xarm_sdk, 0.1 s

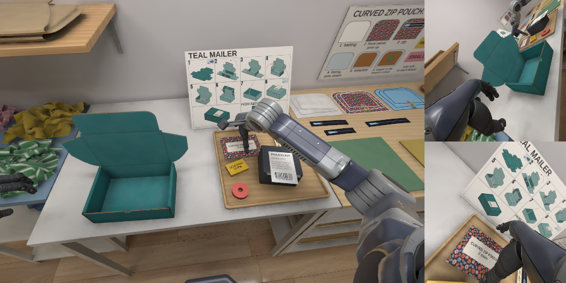R 581 -175 882, 3 -5 -100, 100 4 2, 96, tips 15 -18 121, 22 111 122, 4 113 124, -10 40 66, -21 39 60. L 363 421 976, 37 -9 -93, -68 65 -33, 48, tips 15 -15 124, 24 -78 126, 7 -78 125, -10 -41 66, -21 -39 59. Base. Head -7 49. Camera 111 -9 1411, 65 -8 -75, -12 -99 0
right.set_servo_cartesian([580.9, -174.9, 882.4, 178.6, 3.1, 92.1])
right.set_gripper_position(850)
right.move_thumb(14.6, -18.4, 120.7)
right.move_index(21.9, 111.3, 122.0)
right.move_middle(4.1, 113.1, 124.0)
right.move_ring(-9.9, 40.5, 66.0)
right.move_little(-21.1, 38.7, 59.7)
left.set_servo_cartesian([362.6, 420.6, 975.8, -160.2, 10.3, -130.2])
left.set_gripper_position(424)
left.move_thumb(14.9, -15.3, 124.5)
left.move_index(23.8, -78.2, 125.5)
left.move_middle(6.9, -78.2, 125.2)
left.move_ring(-9.8, -40.6, 65.7)
left.move_little(-21.3, -38.7, 59.3)
base.move(0.0, 0.0, 0.0)
head.move(-6.9, 48.6)

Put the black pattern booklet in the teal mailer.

right.set_servo_cartesian([579.7, -175.2, 868.8, 178.7, 3.1, 92.2])
right.move_thumb(14.6, -18.4, 120.8)
right.move_index(21.9, 112.7, 121.3)
right.move_ring(-10.0, 40.6, 65.3)
right.move_little(-20.9, 38.7, 59.7)
left.set_servo_cartesian([362.7, 420.6, 975.7, -160.2, 10.3, -130.1])
left.set_gripper_position(429)
left.move_thumb(14.6, -15.1, 124.5)
left.move_middle(6.8, -77.4, 125.3)
left.move_ring(-9.9, -40.7, 65.8)
left.move_little(-21.1, -38.6, 59.2)
base.move(-0.2, 0.2, 0.0)
head.move(-6.7, 48.6)
